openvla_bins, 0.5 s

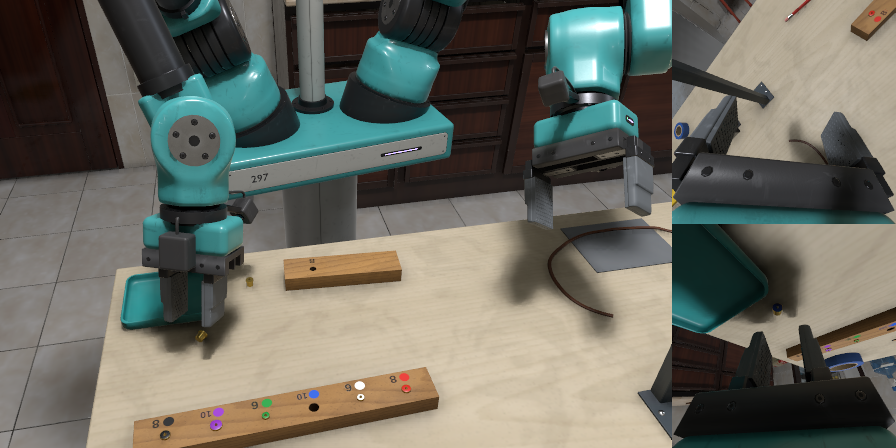R -156 93 659, -5 97 22, 97 9 -21, 34. L 263 -16 625, -8 96 -25, -66 14 74, 94. Camera 514, -1 -81 -58

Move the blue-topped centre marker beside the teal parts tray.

128 131 132 127 119 130 91 128 128 128 128 128 128 255
